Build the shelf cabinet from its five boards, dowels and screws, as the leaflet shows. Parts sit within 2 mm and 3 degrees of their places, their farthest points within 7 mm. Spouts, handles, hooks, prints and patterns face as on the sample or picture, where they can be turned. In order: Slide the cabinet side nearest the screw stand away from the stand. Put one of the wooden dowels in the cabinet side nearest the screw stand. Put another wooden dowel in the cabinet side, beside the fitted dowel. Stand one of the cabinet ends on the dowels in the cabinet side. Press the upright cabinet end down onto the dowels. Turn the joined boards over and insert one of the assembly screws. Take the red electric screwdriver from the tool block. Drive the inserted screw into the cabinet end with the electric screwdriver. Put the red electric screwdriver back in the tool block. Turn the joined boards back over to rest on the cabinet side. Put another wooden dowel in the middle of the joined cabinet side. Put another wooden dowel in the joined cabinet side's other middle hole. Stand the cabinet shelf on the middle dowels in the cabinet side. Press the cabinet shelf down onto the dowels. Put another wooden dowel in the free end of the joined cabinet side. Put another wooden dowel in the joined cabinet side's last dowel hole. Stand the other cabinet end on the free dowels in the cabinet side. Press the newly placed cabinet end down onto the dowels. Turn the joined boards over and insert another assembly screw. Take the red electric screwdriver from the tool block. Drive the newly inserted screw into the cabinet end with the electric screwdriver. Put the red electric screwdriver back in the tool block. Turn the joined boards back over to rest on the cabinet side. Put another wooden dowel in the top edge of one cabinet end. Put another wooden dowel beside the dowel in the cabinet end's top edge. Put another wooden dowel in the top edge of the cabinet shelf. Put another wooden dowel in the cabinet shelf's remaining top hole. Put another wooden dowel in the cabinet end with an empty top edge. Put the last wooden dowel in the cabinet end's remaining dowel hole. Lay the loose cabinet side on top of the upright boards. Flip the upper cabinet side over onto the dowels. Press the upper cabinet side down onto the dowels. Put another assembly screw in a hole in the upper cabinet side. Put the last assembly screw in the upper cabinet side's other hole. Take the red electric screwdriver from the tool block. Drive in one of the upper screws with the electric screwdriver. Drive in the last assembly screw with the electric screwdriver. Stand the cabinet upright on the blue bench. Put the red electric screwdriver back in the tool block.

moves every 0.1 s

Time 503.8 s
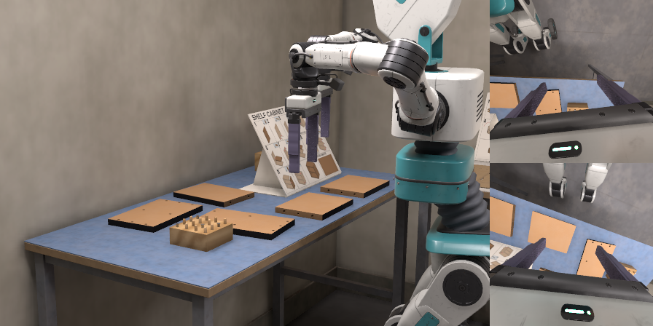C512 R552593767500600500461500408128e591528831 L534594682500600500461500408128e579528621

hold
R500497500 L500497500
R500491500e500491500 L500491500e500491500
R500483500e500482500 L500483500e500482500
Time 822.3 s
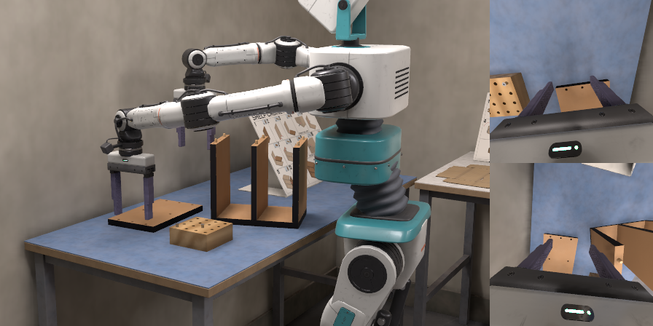C512 R461607797501600500587499451094e532533821 L421641733501600500413501549094e472560679

R491558504 L492505502
R491558503 L497502501500499501500
R492556503 L499500500
R492550503500499501500
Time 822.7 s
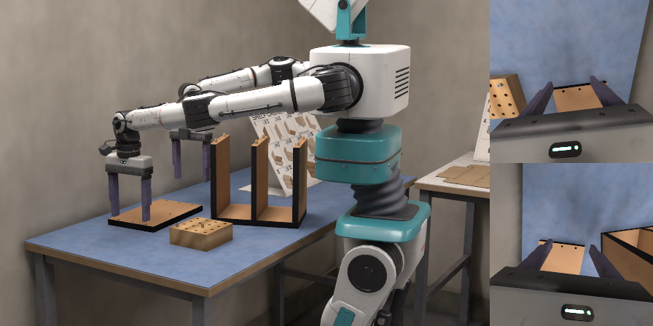C512 R458630798501600500587499451094e529548817 L420642733500600500412500548094e473560682

R494537503
R496524502
R498511501
R499503500
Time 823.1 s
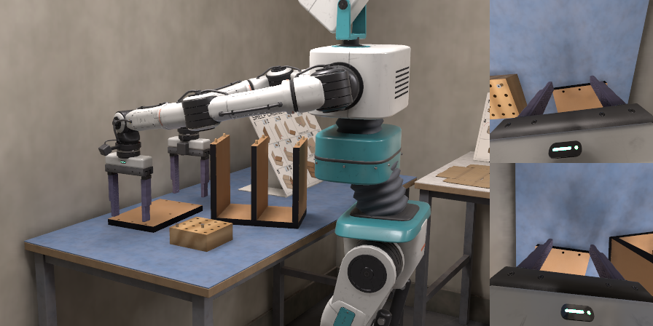C512 R456642799500600500588500452094e527556813 L420642733500600500412500548094e473560681

hold
hold
hold
R499507499 L500507502
R499514498 L501515503
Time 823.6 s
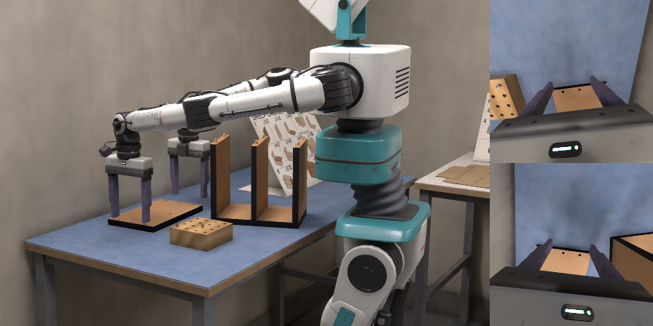C512 R456644798500600500587500452094e527556813 L420644734500600500412500548094e473561682

R499518498e498507492 L501519502
R499517499 L501518501
R499513498 L501513502501501500500
R498509495 L502508504
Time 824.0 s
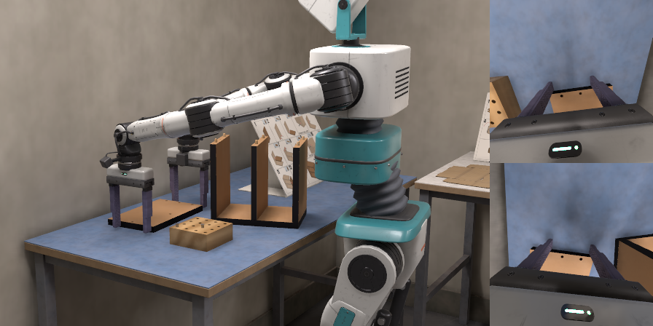C512 R456651797500600500587500452094e526560809 L420650734500600501413500549094e475565685

R496504493499499501500 L504503507501501499500
R494500491498499501500 L505500510502501499500
R494499490498499501500 L506499511502501499500
R493497486498498502500 L507497514
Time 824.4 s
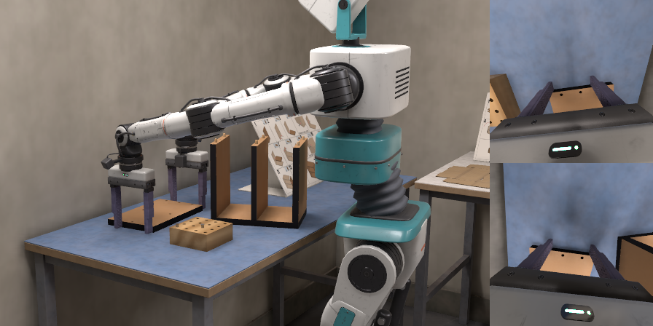C512 R454651797500600500588500452094e525561806 L421651735500600500413500549094e475565686

R493489485 L508489515
R494479485 L508480515504503498500
R494470485498498503500 L509473515505502498500
R493464486499497503500 L510469515507502499500e493485483
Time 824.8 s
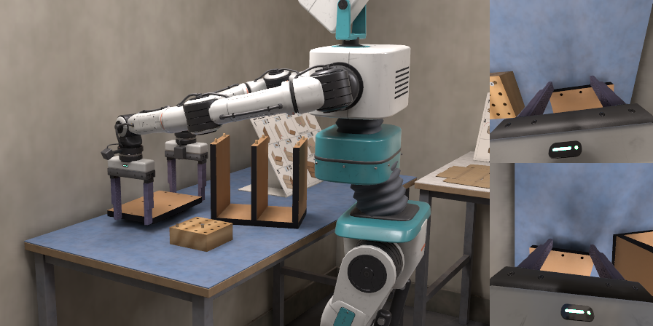C512 R454644797500600501588500452094e526557809 L421645735500600500412500548094e474563683

R492455486501496504500 L510464515509501500500e493482474
R493447487504495504500e499465504 L511459515511500500500e495482469
R493443486505495504500e499462499 L512456515513500500500
R493443486505495504500 L512455515513500500500
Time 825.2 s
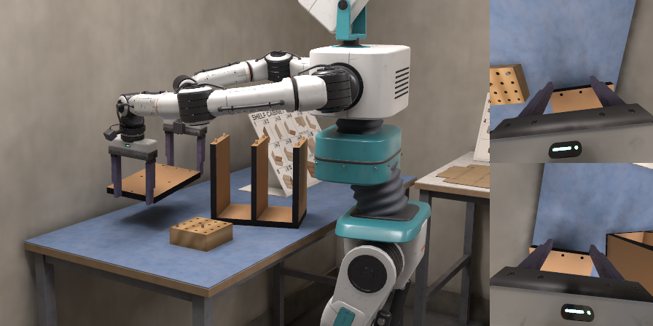C512 R453624798497599511589507456094e526544811 L422629735497599510411492544094e471555670

R493443486505494504500 L511455516513500501500
R493443486505494504500 L511454517513500501500
R493445485504494504500 L511454517513500501500
R494449485504494504500e501471488 L511456517512500501500
